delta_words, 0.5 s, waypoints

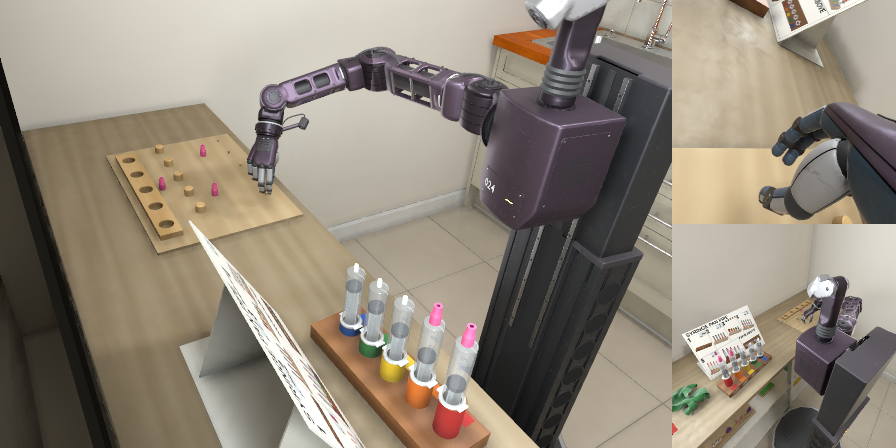R -120 683 1155, 0 100 0, -15 0 -99, 28, tips 12 19 104, 20 59 105, 5 60 105, -9 34 56, -18 33 50. Base. Camera 765, 3 56 83, 100 -6 0

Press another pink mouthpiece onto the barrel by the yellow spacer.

R left 1 near 1 tipaway 0t500500500i500501500m500500500r500500500l501500501 B523380558
